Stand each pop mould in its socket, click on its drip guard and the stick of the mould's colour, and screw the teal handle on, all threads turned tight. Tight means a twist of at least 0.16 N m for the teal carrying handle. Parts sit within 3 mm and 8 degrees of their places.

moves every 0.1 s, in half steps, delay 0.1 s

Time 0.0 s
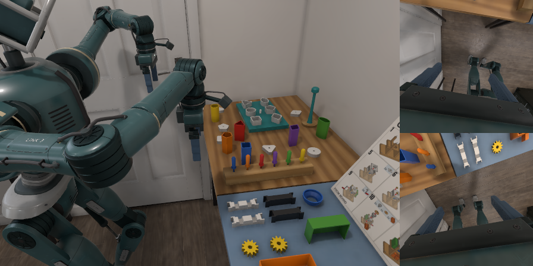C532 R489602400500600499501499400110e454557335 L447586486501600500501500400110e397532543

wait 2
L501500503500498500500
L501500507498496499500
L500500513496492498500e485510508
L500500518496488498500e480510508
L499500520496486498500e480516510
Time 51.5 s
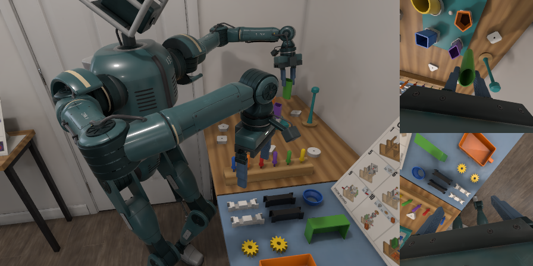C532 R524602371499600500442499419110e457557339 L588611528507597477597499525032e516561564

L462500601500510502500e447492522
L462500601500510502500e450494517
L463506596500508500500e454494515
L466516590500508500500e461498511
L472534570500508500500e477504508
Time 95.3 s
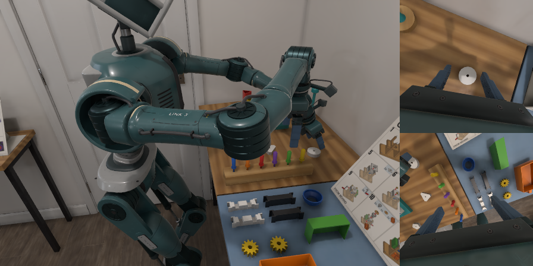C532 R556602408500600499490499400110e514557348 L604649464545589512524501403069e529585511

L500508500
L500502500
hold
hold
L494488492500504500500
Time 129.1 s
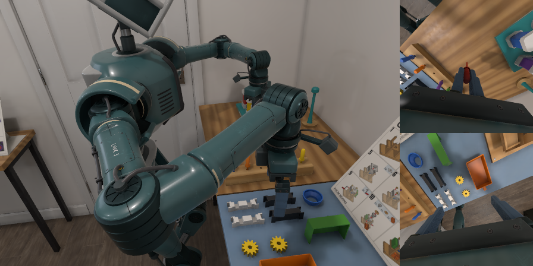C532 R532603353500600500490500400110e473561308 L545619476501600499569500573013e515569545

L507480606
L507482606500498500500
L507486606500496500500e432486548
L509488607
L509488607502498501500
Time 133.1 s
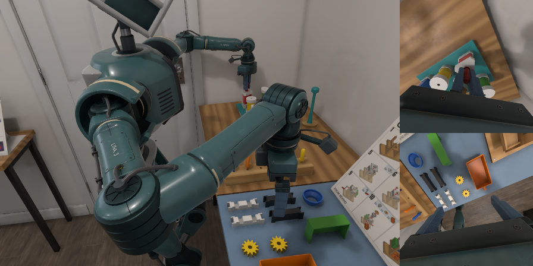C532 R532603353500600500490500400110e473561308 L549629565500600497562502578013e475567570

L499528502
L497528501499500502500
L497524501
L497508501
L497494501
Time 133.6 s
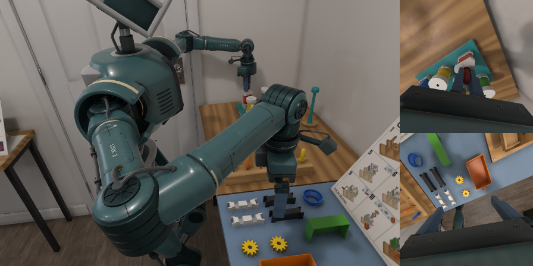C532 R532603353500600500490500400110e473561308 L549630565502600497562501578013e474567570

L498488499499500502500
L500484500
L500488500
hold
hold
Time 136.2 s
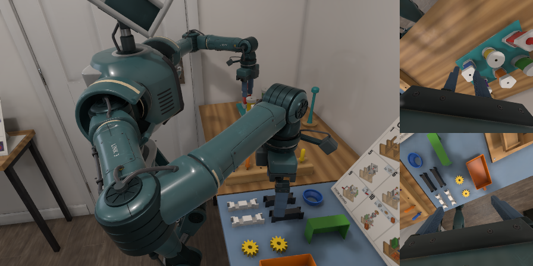C532 R532603353500600500490500400110e474562308 L543619518501600498565501576033e484566566

L484506395500504500500
L484508395
L484508397500502500500
L482506394500504500500e572506441
L484506395e572504430
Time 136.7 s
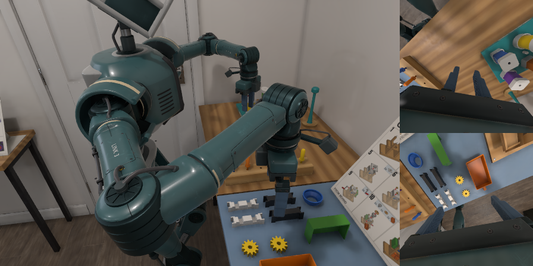C532 R532603353500600500490500400110e474561309 L539621488501600499567500574033e504569555

L484508395500502500500e570504423
L484508397
L484504397500504500500
L484504395
L484508395500502500500
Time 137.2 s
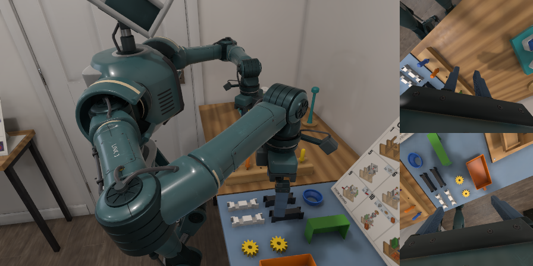C532 R532603353500600500490500400110e474561309 L535622459501600500569500572033e523571533

L486510397500502500500
L487520411500504500500
L489530428
L493532461
L498528489
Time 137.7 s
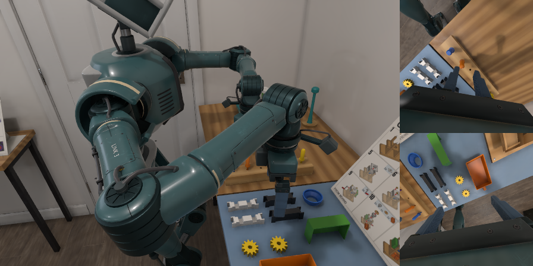C532 R532603353500600500490500400110e474561309 L532627433500600501571500570033e532574507

L500518500
hold
hold
hold
L502500501
hold
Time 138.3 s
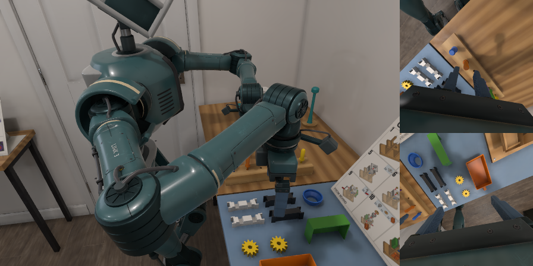C532 R532603353500600500490500400110e474561308 L531631431500600500571500570033e532576506

L500500500
hold
L500504500
L498518499
L497534501
L497542501
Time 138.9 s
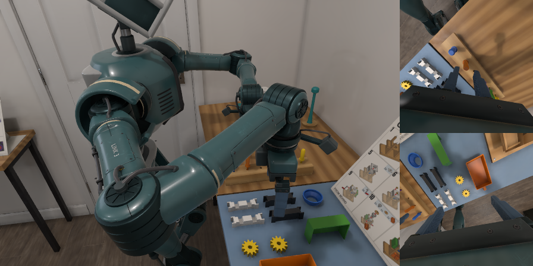C532 R532603353500600500490500400110e474561308 L531633431500600500571500570033e532577506

L499542502
L500536500
L500528500498500499467
L498516499
L500508500
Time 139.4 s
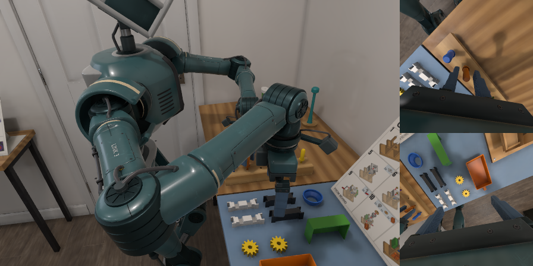C532 R532603353500600500490500400110e474561308 L531643431500600500571500570033e531582506

hold
L500500500
hold
hold
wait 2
L500472500
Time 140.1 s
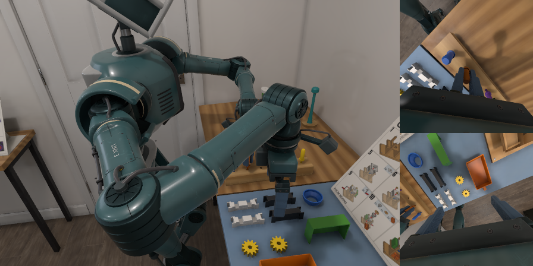C532 R532603353500600500490500400110e474561308 L531644431500600499571500570013e531583506

L501440503
L509424518
L516424538502500501500
L528446565
L536472589502498501500
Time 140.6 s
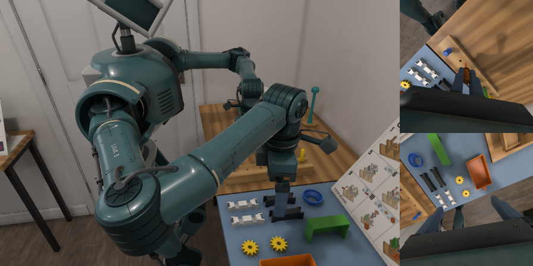C532 R532603353500600500490500400110e474561308 L534627437501600499571500570013e531575511

L541484599e471480587
L543484600502498501500
L541482599
L543482600
L544482598502498501500
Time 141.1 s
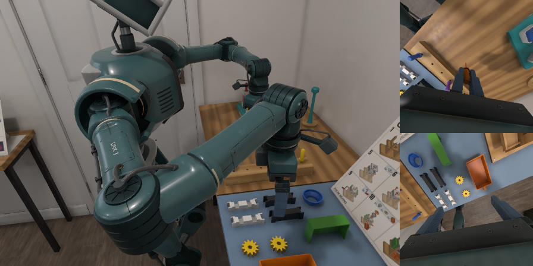C532 R532603353500600500490500400110e473561308 L544622465500600500570500571013e522570534

L542484598
L544484598503498499500
L543482600
L543482600502498501500
L542484598
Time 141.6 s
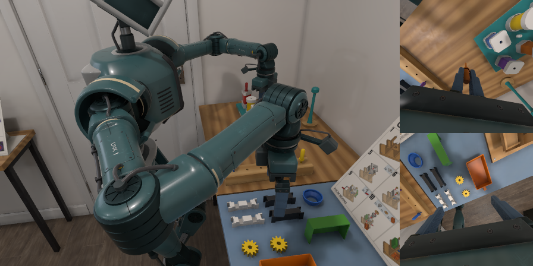C532 R532603353500600500490500400110e473561308 L556617494500600501569499572013e510567550

L542484598501498498500
L544482598503498499500
L544482598503498499500
L542482598
L543482600503498499500
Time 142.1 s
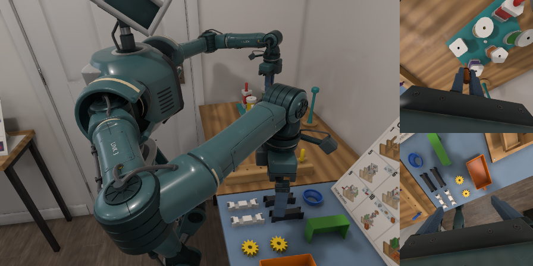C532 R532603353500600500490500400110e473561308 L567612521500600502568498574013e502566556

L542486596
L538498585502498501500
L530510570
L518522538
L507526511
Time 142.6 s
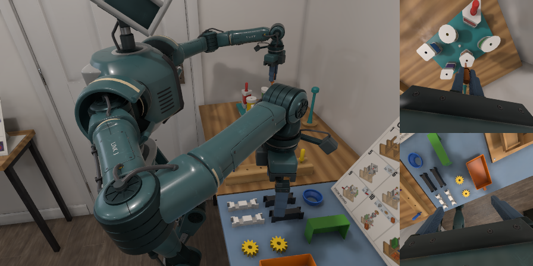C532 R532603353500600500490500400110e473561308 L576612545500600503566498575013e503565556

L502518501
L500508500
hold
hold
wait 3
L499502496498498499500
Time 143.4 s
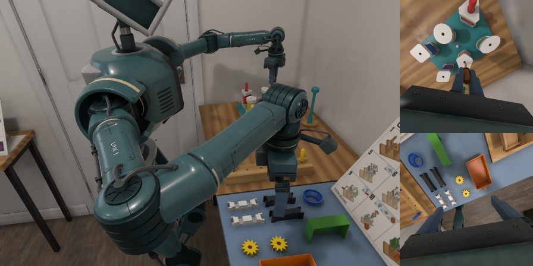C532 R532603353500600500490500400110e473561308 L577615545500600503567498575013e503566556

L498506493
L497510497498500499500
L498512499
L500514500
L501516498
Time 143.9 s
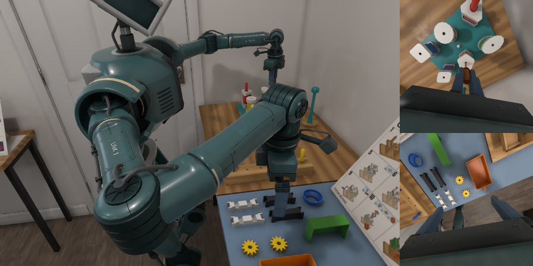C532 R532603353500600500490500400110e473561308 L576617545501600502566498575013e502567556

L500510500
L500504500
hold
hold
L500518500e502498501
L500536500
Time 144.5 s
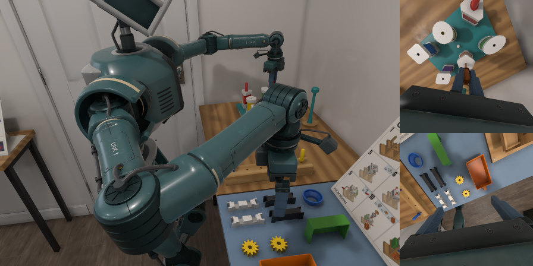C532 R532603353500600500490500400110e473561308 L576619544501600502566498575013e502568556

L500542500
L500542500
L500536500
L500526500
L498524499
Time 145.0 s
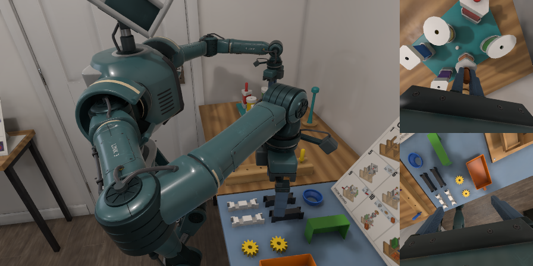C532 R532603353500600500490500400110e474561309 L576629544501600502566498575013e502570556

L500528500
hold
L498524499
L498512499
L498498499
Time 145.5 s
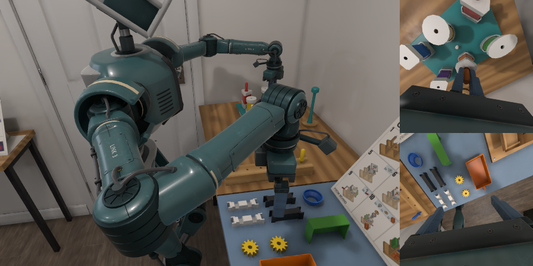C532 R531603353500600500490500400110e474561309 L576630544502600502566497575013e502570556

L500490500
L499486502500500500500
hold
L500496500
hold
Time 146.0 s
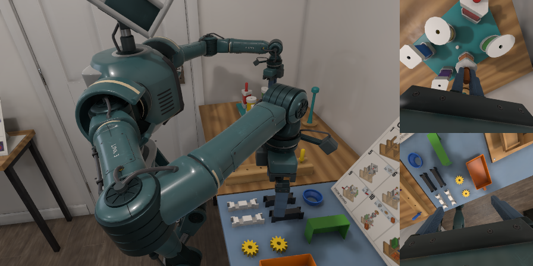C532 R532603353500600500490500400110e474562308 L576628544501600502566498575013e502570557

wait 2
L500506500
L500514500
L500512500
L500504500500500500515
hold
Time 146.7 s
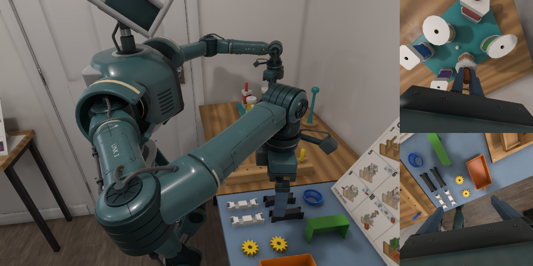C532 R532603353500600500490500400110e474561309 L576629544501600502566498575013e502570556

L500504500
hold
hold
hold
L500472500
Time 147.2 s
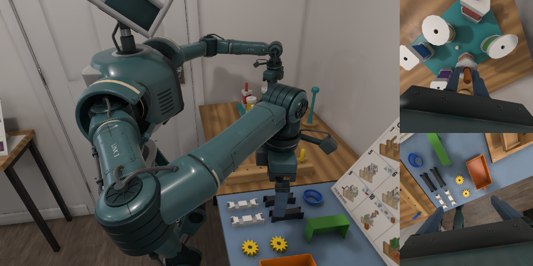C532 R532603353500600500490500400110e474561309 L576630544501600502566498575028e502570556

L499444497500500500505
L500436477
L501444449500498500500
L502470422500496500500
L502496403500494500500
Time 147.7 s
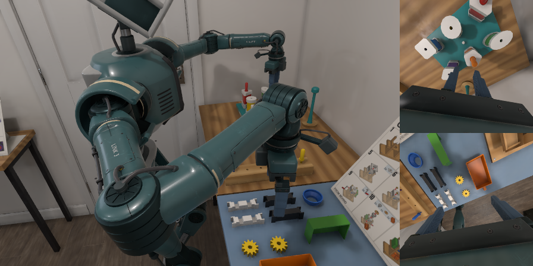C532 R532603353500600500490500400110e474561309 L577617537502600502565498576033e503567556

L501510394499494502500
L502510393499494502500e535498466
L501510394500496500500
L501508394500496500500
L501510394498494499500
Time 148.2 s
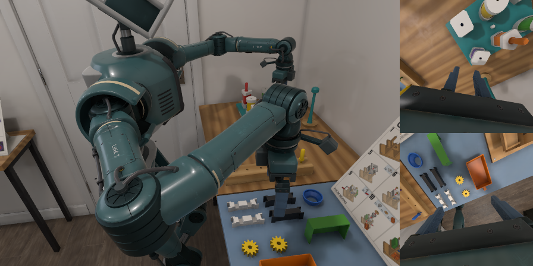C532 R532603353500600500490500400110e474562309 L578619507501600502561498579033e513567547

L503508397498494499500
L503508395498494499500
L502508393498494499500
L502510393498496499500
L503510395500496500500
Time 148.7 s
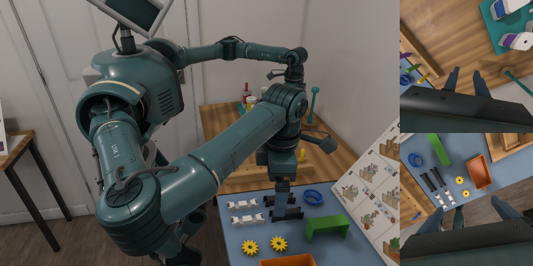C532 R532603353500600500490500400110e474562309 L579621478501600501557499582033e524569531

L501508394500494500500
L501508394498494499500
L503508397498494499500
L502510399
L502520411500496500500
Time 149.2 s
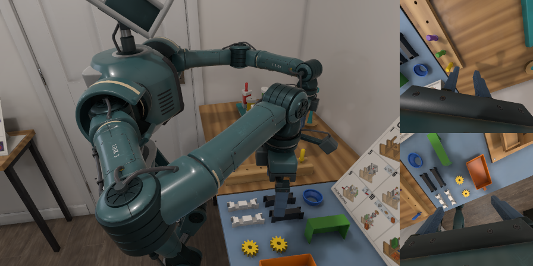C532 R532603353500600500490500400110e474562309 L580624448500600500552500585033e532570508

L502532429
L501534462498498499500
L500528489
L500516500
L500506500
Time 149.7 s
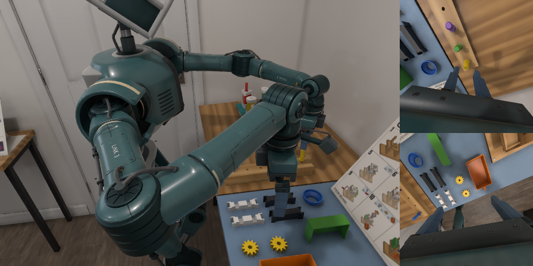C532 R532603353500600500490500400110e474562309 L581631436500600500550500587033e533574494

hold
hold
hold
L497518501
L497536501
L497544501
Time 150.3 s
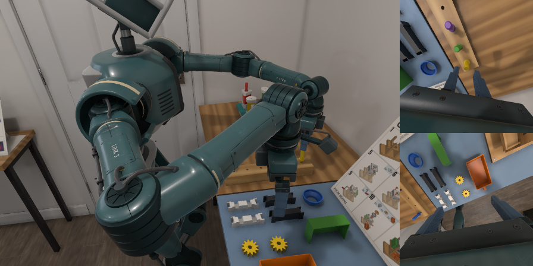C532 R532603353500600500490500400110e474562309 L580633436500600500550500586033e533575494

L498540499
L498536499
L500528500501502498467
L500516500
L500506500500500500500
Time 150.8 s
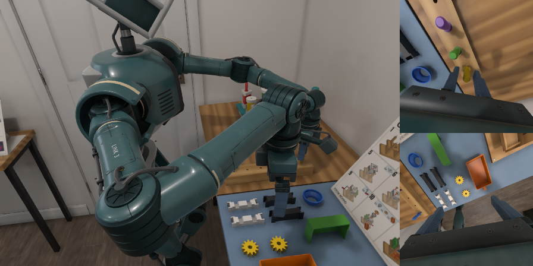C532 R532603353500600500490500400110e474562309 L580643436500600500551500586031e532580493

L500502500
hold
hold
hold
hold
L500472500
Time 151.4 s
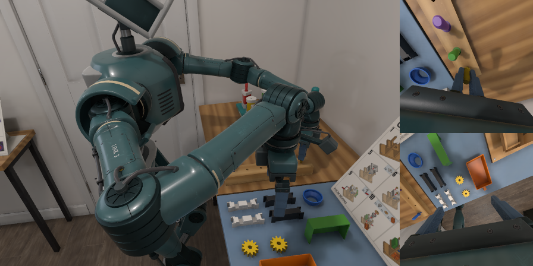C532 R532603353500600500490500400110e474562309 L580644436501600500551499586013e532580493

L499442502
L497422516
L491420537
L484442569499500502500
L477464594
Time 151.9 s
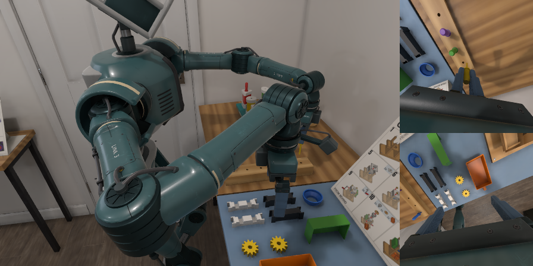C532 R532603353500600500490500400110e474562309 L578627442501600500551500586013e533573500

L474474603
L474474603499500502500
L473474605
L474476603
L473476605499498504500
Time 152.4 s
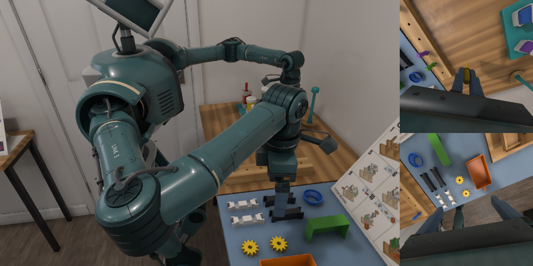C532 R532603353500600500490500400110e474562309 L571619470501600499551501586013e526570527

L473478605
L475480606e443484577
L474482603
L474484603
L474486603499500502500
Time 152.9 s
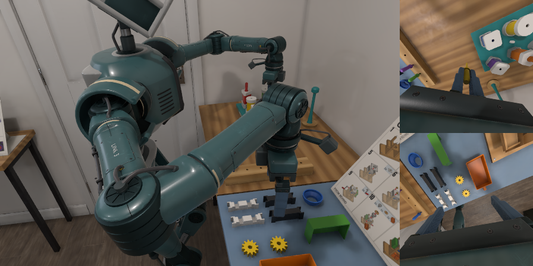C532 R532603353500600500490500400110e474561308 L563614499499600498550502586013e511566549

L475488606
L474488603499500502500
L473486605
L474490603
L478502592499500502500
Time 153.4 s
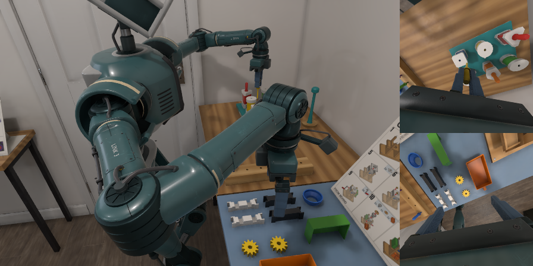C532 R532603353500600500490500400110e474561308 L555610528499600497550503586013e492565563

L483516572
L492524542
L497526514
L499518502
L500508500
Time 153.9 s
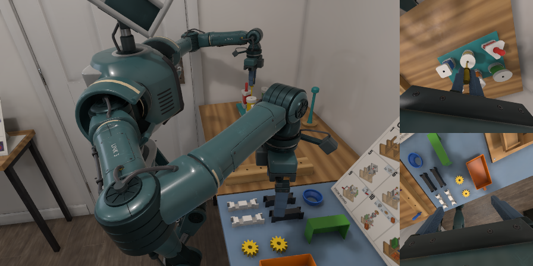C532 R532603353500600500490500400110e474561308 L551615541498600497550504586013e482566567

hold
hold
L501500498
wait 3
L500502500503500499500
L501504503503500497500
L501508503
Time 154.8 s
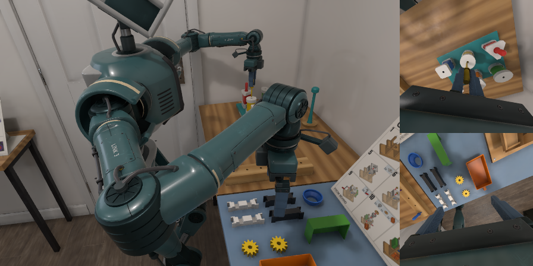C532 R532603353500600500490500400110e474561308 L551616541498600498550503586013e482566567

L500512500
L500516500
L500516500
L500510500
hold
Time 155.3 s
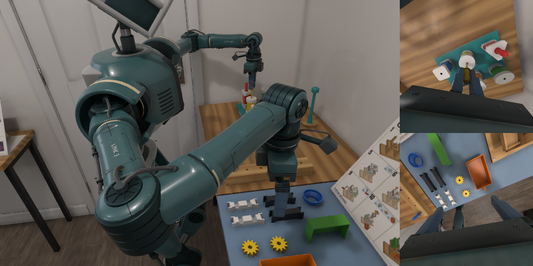C532 R532603353500600500490500400110e474561308 L551619541499600498550502586013e482567567

hold
L500518500
L500536500
L500544500
L500542500
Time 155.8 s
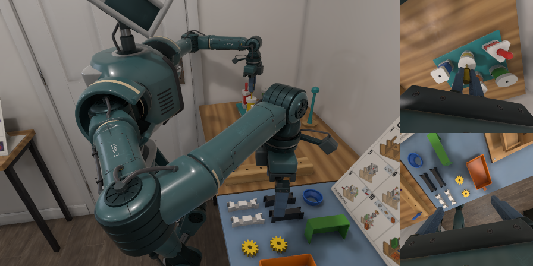C532 R532603353500600500490500400110e474561308 L551623541499600498550502586013e482567567

L500536500
L500526500
L498522499
L498526499
L498526499
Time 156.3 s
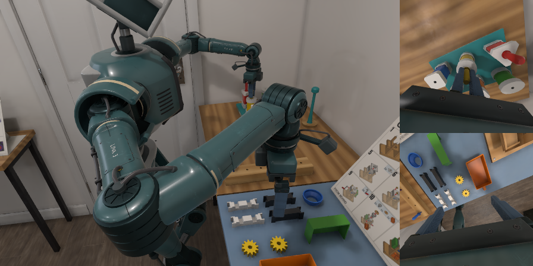C532 R532603353500600500490500400110e474561308 L552630542500600499550501587013e482568567

L498522499
L497510501
L498496499
L498488499
L498484499
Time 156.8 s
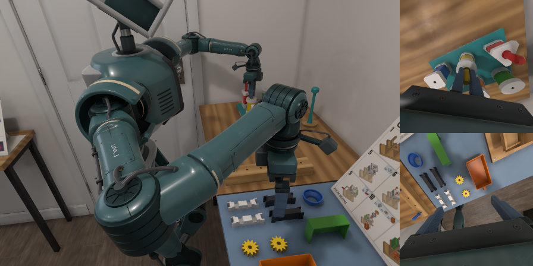C532 R532603353500600500490500400110e474562308 L552630542500600499550501586013e482569567

L498490499
L500496500
hold
hold
hold
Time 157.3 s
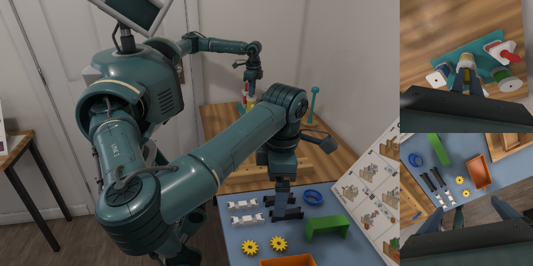C532 R532603353500600500490500400110e474561308 L552628542499600499550502586013e482568567

hold
L498506499
L498514499
L498512499
L500506500500500500515
hold
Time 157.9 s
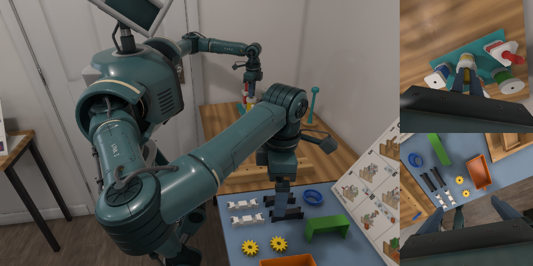C532 R532603353500600500490500400110e474561308 L552630542500600499550501586013e481568567

hold
L500500500
hold
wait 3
L500474500
L499448496
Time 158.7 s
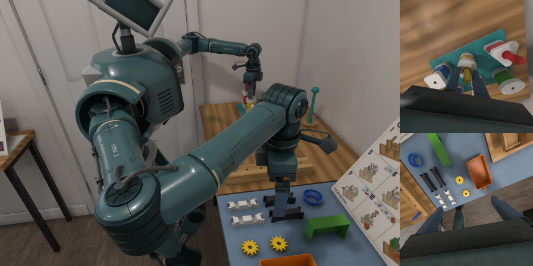C532 R532603353500600500490500400110e474561308 L551629542499600499550501586028e481568567

L493438478
L486442457500500500505
L477468433e514490496
L472496412e522494493
L469508402e527500488
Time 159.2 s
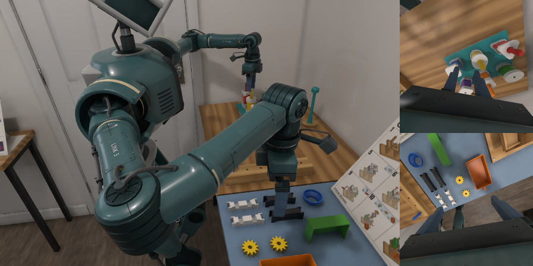C532 R532603353500600500490500400110e474561308 L548616530500600499550501586033e482566567

L468510399
L469510402
L468508404
L469508402
L469508402500502500500
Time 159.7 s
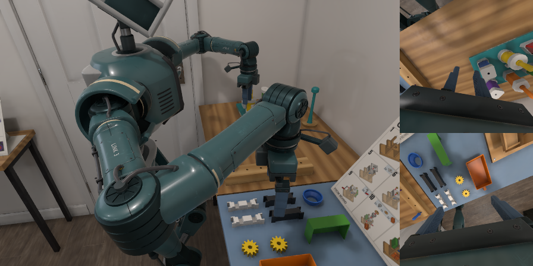C532 R532603353500600500490500400110e474561308 L540619502500600499550501586033e493567563

L469508402e566500451
L468508404500500500500e566498445
L469506402e567508437
L468508404e565510432
Re498500499 L468510404e562510422
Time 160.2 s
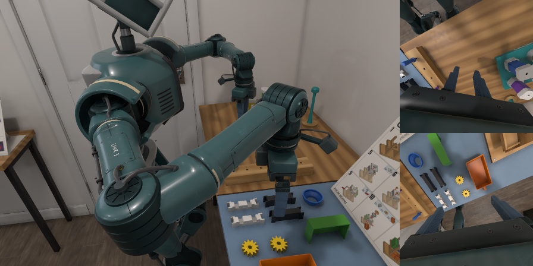C532 R532603353500600500490500400110e474561309 L532621474500600500551500586033e511569549

L469508402500500500500
L469508402
L468510404
L469506402
L470508405
